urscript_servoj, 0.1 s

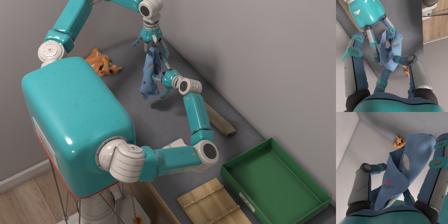R joints 60 19 -52 88 -87 44 68, 436 144 224, -6 92 -39, -97 4 23, 34, tips 0 -24 123, 96 0 108, 0 24 123, -92 0 112. L joints 105 59 -74 106 -67 94 -82, 411 167 349, 0 -1 -100, -89 -45 0, 0, tips 0 11 121, 75 0 121, 0 1 123, -83 0 119. Torso joints 434. Base. Camera -270 -937 1484, 37 53 -76, 83 -55 2
servoj([1.0495, 0.3236, -0.9106, 1.5357, -1.5159, 0.7745, 1.1917]) # right
rq_move(186) # right
set_thumb([0.000, -0.024, 0.123]) # right
set_index([0.096, 0.000, 0.108]) # right
set_middle([0.000, 0.024, 0.123]) # right
set_ring([-0.092, 0.000, 0.112]) # right
servoj([1.8263, 1.0228, -1.2914, 1.8553, -1.1652, 1.6353, -1.4279]) # left
rq_move(255) # left
set_thumb([0.000, 0.011, 0.121]) # left
set_index([0.075, 0.000, 0.121]) # left
set_middle([0.000, 0.001, 0.123]) # left
set_ring([-0.083, 0.000, 0.119]) # left
set_torso([0.434])
set_base([0.000, 0.000, 0.0000])

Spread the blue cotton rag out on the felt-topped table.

servoj([1.0345, 0.3505, -0.9102, 1.5736, -1.5195, 0.7740, 1.2031]) # right
rq_move(185) # right
set_ring([-0.096, 0.000, 0.109]) # right
set_thumb([0.000, -0.007, 0.109]) # left
set_index([0.075, 0.000, 0.122]) # left
set_middle([0.000, 0.030, 0.097]) # left
set_ring([-0.085, 0.000, 0.118]) # left
